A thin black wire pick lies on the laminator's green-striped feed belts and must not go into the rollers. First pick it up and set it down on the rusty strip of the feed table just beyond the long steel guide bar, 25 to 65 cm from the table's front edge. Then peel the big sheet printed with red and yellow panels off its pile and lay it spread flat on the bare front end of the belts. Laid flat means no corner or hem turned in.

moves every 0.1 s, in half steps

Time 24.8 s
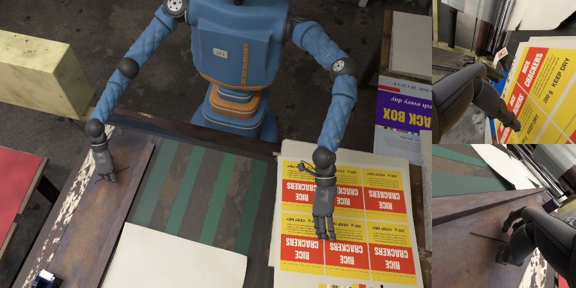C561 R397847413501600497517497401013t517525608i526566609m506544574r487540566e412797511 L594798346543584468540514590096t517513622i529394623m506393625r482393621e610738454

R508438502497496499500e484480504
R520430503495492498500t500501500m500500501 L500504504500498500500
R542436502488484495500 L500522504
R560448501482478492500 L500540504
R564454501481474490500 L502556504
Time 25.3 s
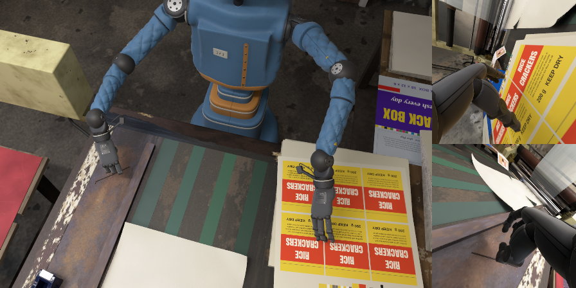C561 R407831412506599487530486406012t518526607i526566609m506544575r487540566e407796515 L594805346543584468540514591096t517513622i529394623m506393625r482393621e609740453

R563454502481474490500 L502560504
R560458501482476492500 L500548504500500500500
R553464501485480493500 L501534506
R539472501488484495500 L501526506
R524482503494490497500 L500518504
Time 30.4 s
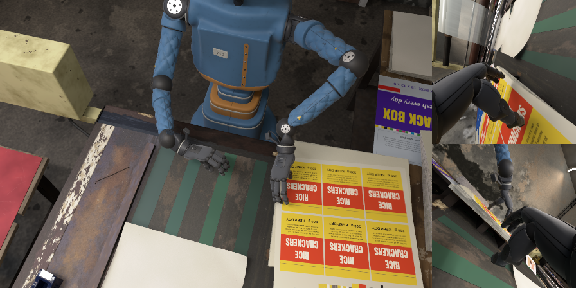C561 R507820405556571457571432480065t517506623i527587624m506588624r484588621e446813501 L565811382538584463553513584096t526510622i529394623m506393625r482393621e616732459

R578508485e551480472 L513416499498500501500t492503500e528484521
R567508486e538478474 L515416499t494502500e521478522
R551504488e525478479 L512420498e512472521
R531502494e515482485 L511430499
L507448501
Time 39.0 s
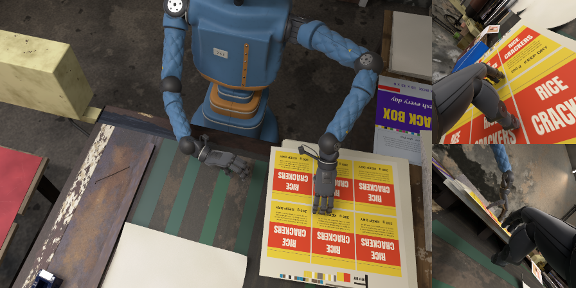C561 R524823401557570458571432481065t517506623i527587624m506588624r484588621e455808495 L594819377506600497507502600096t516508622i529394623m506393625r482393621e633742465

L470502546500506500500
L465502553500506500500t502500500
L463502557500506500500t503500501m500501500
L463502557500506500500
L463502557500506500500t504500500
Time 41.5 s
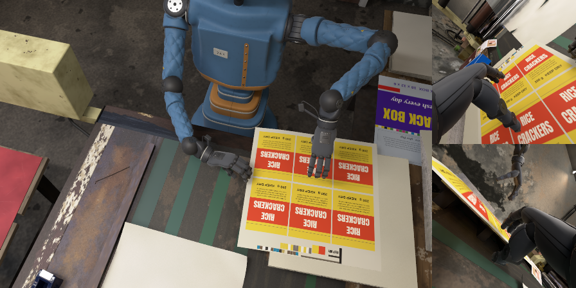C561 R527823400557570456570431482056t517510623i527582624m506584624r484585621e457807494 L588787397505600497517502598096t517513622i529394623m506393625r482393621e644733480

R542496481490502503500t500505500i499495500m500495500r500495500e538468477 L499496503
R545494482492502502500i500495500m500495500r500495500e548466479
R542496481492502502500t500504500i500495500m500495500r500495500e550464479
R537496484492502502500t500504500i500496500m500495500r500495500e547464481
R528496489494502501500i500496500m500495500r500495500e542466486
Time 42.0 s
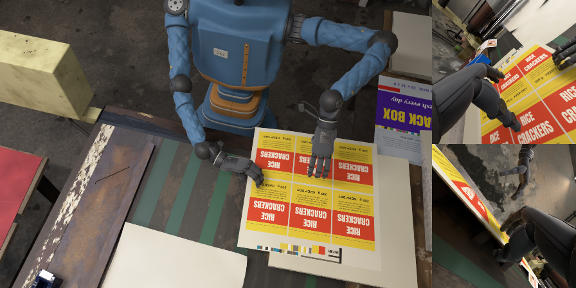C561 R539823393554567450572432486043t517516623i526574624m506577624r485578621e468798489 L588787397505600497517502598096t517513622i529394623m506393625r482393621e644733480

R514496497t500503500i500496500m500495500r500495500e527478492
Rt499504500i500496500m500495500r501494500
Ri500496500m500495500r501494500
Rt500504500i500496500m500495500r501494500
Rt500504500i500496500m500495500r501494500
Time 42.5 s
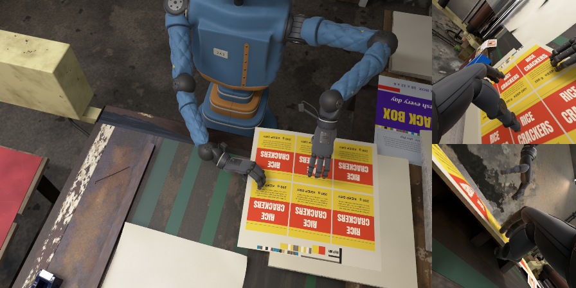C561 R541823392554567449572432486031t517521623i526569624m506569624r485569621e471796488 L588787397505600497517502598096t517513622i529394623m506393625r482393621e644733480

Rt500504500i500496500m500495500r501494500
Rt500504500i500496500m500495500r501494500
Rt500504500i500495500m500495500r501494499
Rt500504500i500495500m500495500r501494499
Rt500505500i499495500m500495500r501494500
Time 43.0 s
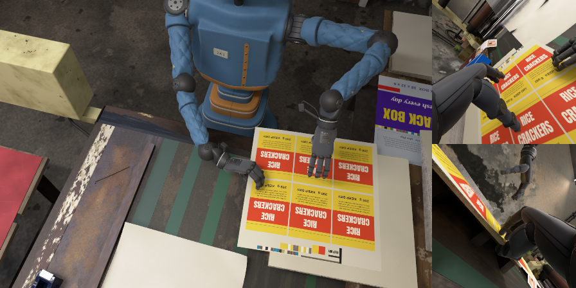C561 R541823392554567449572432486019t517526624i525564625m506561625r486560621e471796488 L588787397505600497517502598096t517513622i529394623m506393625r482393621e644733480

Rt500505500i499494500m500495500
Rt500505500i499494500m500495500r500495500
Rt500505500i499493499m500495500r501494500
Rt500505500i499492499m500495500r500494500
Rt500505500i499492499m500495500r500494500
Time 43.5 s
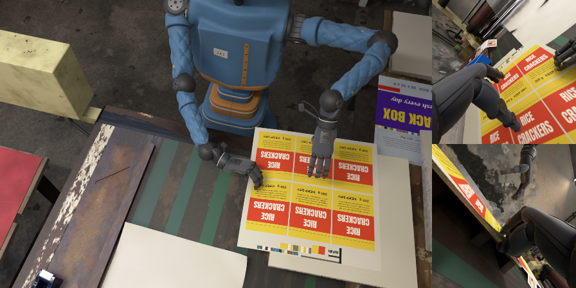C561 R541823392554567449572432486006t516533624i524557625m506553625r487551621e471796488 L588787397505600497517502598096t517513622i529394623m506393625r482393621e644733480

Rt500506500i499493499m500495500
Rt500506500i499492499m500495500
Rt501507500i500495499
Rt501506498i500494498m500498499
R496492505t502513496i499491497m500495498
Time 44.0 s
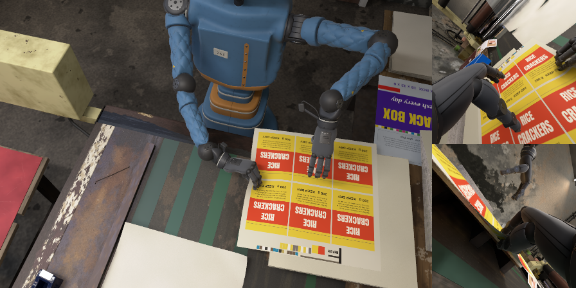C561 R541823392554567449572432486000t516536625i524554626m506549626r487547621e471796488 L588787397505600497517502598096t517513622i529394623m506393625r482393621e644733480

R489478506t502519494i499487495m500494497
R481464508498500501500t503521493i499486495m500494497e461496496
R474450510t503520493e442488493
R467444514e433480494
R453448519e426482502
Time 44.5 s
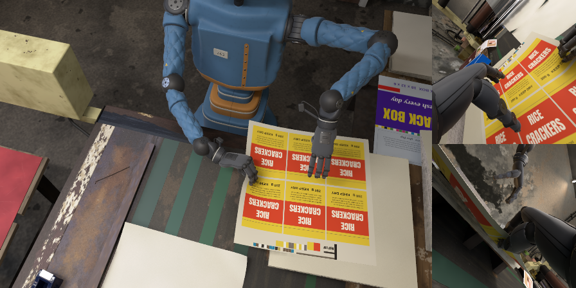C561 R536813393554567448572432487000t515537624i524551625m506549625r487547621e458794487 L588787397505600497517502598096t517513622i529394623m506393625r482393621e644733480

R438460525500502500500e423492510
R427478529500504500500e420504521
R420494533500504500500e422510529
R415502533502504499500e427514533
R414502531e433514537
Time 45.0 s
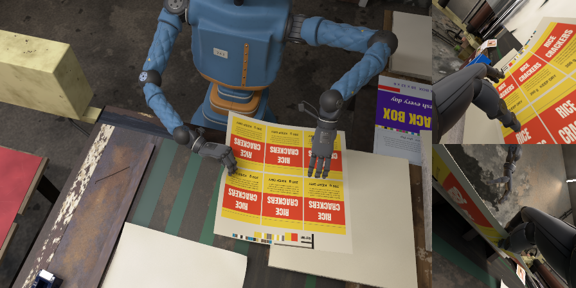C561 R516809401552567447572432484000t515538624i524550625m506549625r487547621e434795494 L588787397505600497517502598096t517513622i529394623m506393625r482393621e644733480

R414504531500504500500e439512538
R414504531e442510541
R419502531500504500500e450508541
R424504528500504500500e456508540
R439500522e469506531
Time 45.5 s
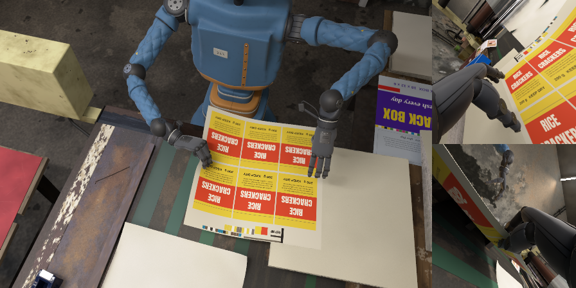C561 R493810408549567445571432481000t515538624i524550625m506549625r487547621e418797506 L588787397505600497517502598096t517513622i529394623m506393625r482393621e644733480

R459500516500502500500e479506520
R480498509e491502509
hold
hold
hold
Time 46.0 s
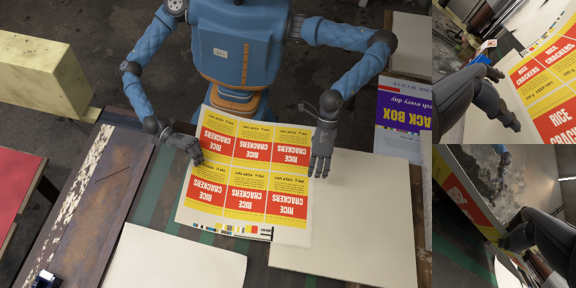C561 R487811410549567444571432480000t515538624i524550625m506549625r487547621e414798509 L588787397505600497517502598096t517513622i529394623m506393625r482393621e644733480

hold
hold
R497496504
hold
hold
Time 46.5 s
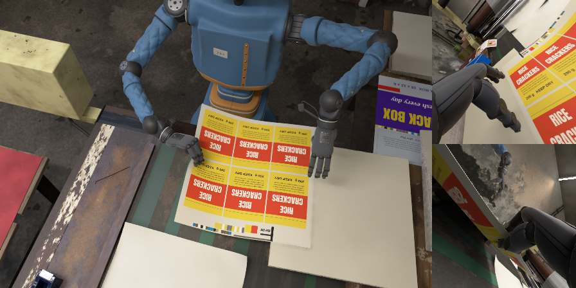C561 R487811410549567444571432480000t515538624i524550625m506549625r487547621e414798509 L588787397505600497517502598096t517513622i529394623m506393625r482393621e644733480

R499498503
hold
hold
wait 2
R485506506500502500500
R469518510501506502500
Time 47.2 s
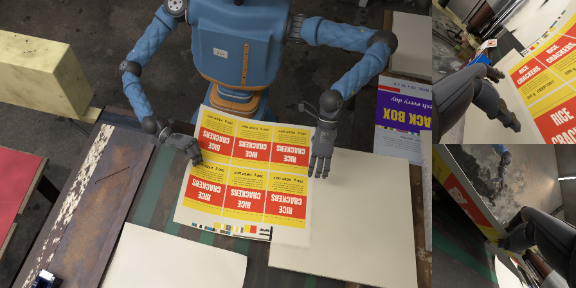C561 R485813411548567444571432479000t515538624i524550625m506549625r487547621e414798510 L588787397505600497517502598096t517513622i529394623m506393625r482393621e644733480

R452530517502508504500
R440536519501510506500
R435540519501512506500
R436540521501512506500e478508535
R438540520503510505500e480508534
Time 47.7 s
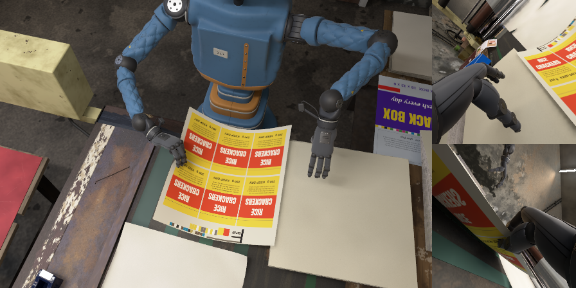C561 R468824415539571440571436471000t515538624i524550625m506549626r487547621e407801520 L588787397505600497517502598096t517513622i529394623m506393625r482393621e644733480

R439538518502510504500e485510531
R443534517502508504500
R448528517499506503500
R453524514m500493496
R459520513501502502500
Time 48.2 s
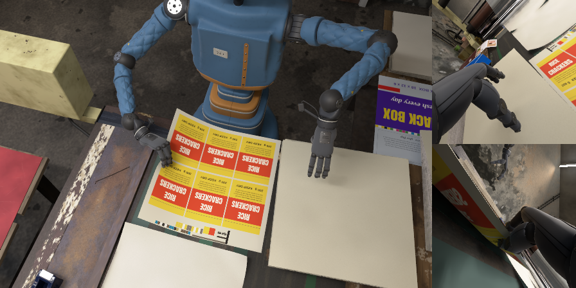C561 R454833419534572439571438467000t516538624i524550625m506550626r487547621e404805528 L587787397505600497517502598096t517513622i529394623m506393625r482393621e644733480

R463516511
R465516510
R467516511
R474512510
R485506506
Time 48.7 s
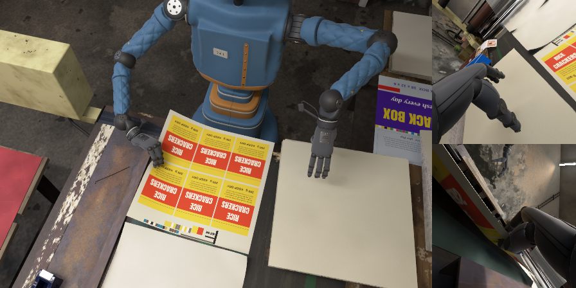C561 R445837422533572439571438466000t516538624i524550625m506550626r487547621e404806532 L587787397505600497517502598096t517513622i529394623m506393625r482393621e644733480

hold
R501496502
hold
R499496503
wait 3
R507498505500496500500
R515498507500494500500
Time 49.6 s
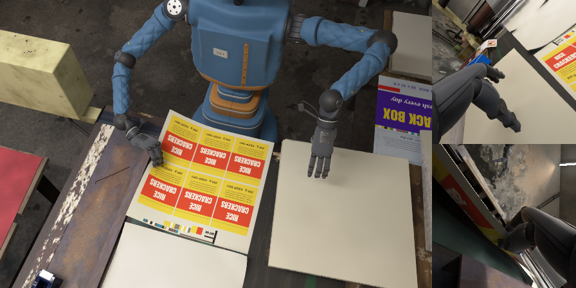C561 R445838422534572440572438467000t516538624i524550625m506550626r487547621e404807532 L587787397505600497517502598096t517513622i529394623m506393625r482393621e644733480

R513496507
hold
hold
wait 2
Rt503516494i499491496m500495497r500502500
Rt502505497i500503500m500504498r499508500
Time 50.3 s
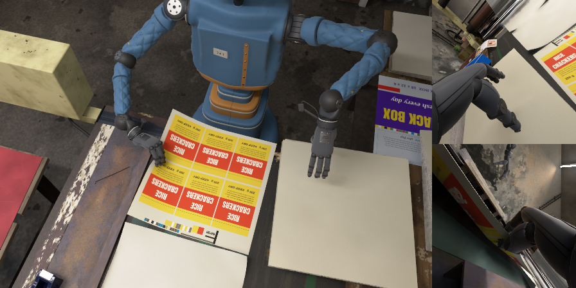C561 R447837423535572440572438468000t516538624i524551625m506550625r487548621e404807532 L587787397505600497517502598096t517513622i529394623m506393625r482393621e644733480

Rt501493499i501512500m500512499r499516500
Rt501489500i501516500m500512499r498519501
Rt501488500i501515499m500514500r499511500
Rt500493500i501507499m500508500r500505500
Rt500498500
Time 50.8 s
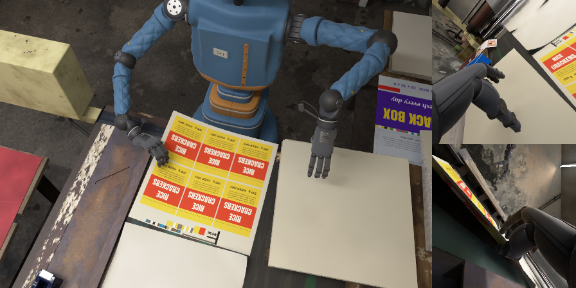C561 R447837423535572440572438468024t517526623i525568624m506567624r486566621e404807532 L587787397505600497517502598096t517513622i529394623m506393625r482393621e644733480

Ri500499500
hold
hold
hold
hold
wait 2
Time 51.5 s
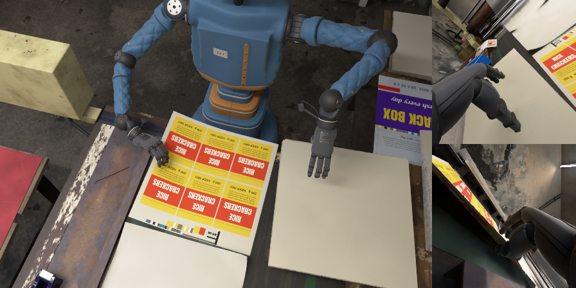C561 R447837423535572440572438468024t517526623i525567624m506567624r486567621e404807532 L587787397505600497517502598096t517513622i529394623m506393625r482393621e644733480

R493496504e498494496
R479492507e494492501
R466490509e491492505
R461490512e492492507
R463476504502500499500e492484498
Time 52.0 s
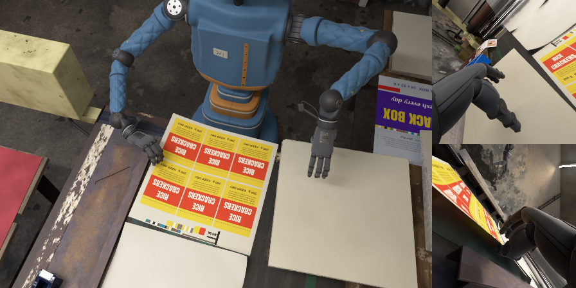C561 R441836424535572440572438468024t517526623i525567624m506567624r486567621e402805533 L587787397505600497517502598096t517513622i529394623m506393625r482393621e644733480

R474458489504500500500
R485440472509498500500
R496430459512498500500
R505424454512498500500
R506422453513498499500
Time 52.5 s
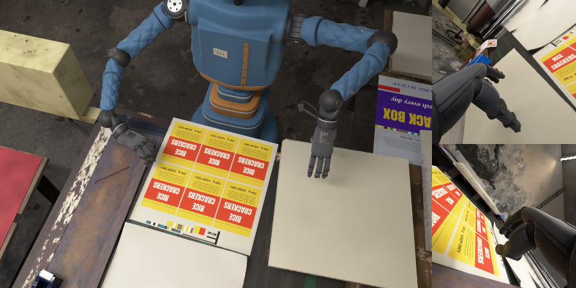C561 R437821416536577447572441464024t517526623i525567624m506567624r486567621e401795523 L587787397505600497517502598096t517513622i529394623m506393625r482393621e644733480

R505422454513500499500e516446437
R504426457512500500500e519446439
R503438464509500500500e523454446
R504452475506500499500
R502470487
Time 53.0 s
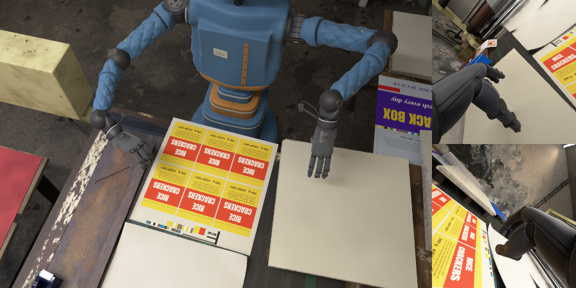C561 R438804405537582455572445458024t517526623i525567624m506567624r486567621e406782509 L587787397505600497517502598096t517513622i529394623m506393625r482393621e644733480

hold
R498496501500500500500
hold
hold
R502498504
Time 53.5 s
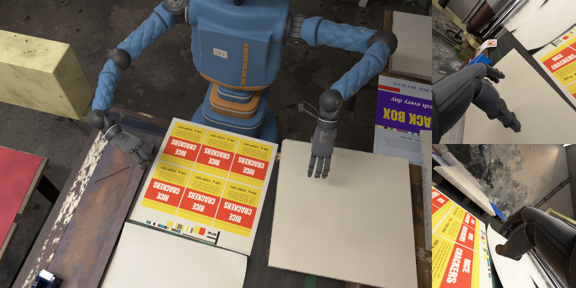C561 R438802404537582456572445458024t517526623i525567624m506567624r486567621e406781508 L588787397505600497517502598096t517513622i529394623m506393625r482393621e644733480

hold
hold
hold
hold
hold
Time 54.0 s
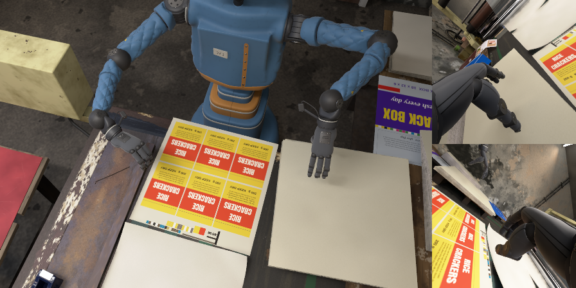C561 R438802404537582456572445458024t517526623i525567624m506567624r486567621e406781508 L588787397505600497517502598096t517513622i529394623m506393625r482393621e644733480

hold
hold
hold
hold
hold
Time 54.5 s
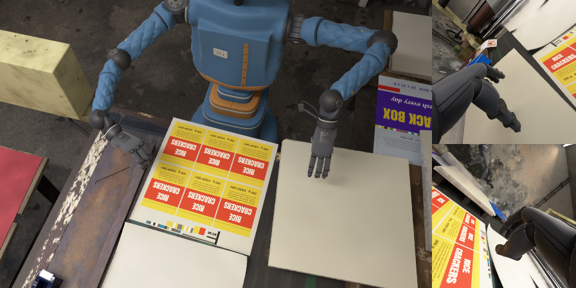C561 R438802404537582456572445458024t517526623i525567624m506567624r486567621e406781508 L588787397505600497517502598096t517513622i529394623m506393625r482393621e644733480

done
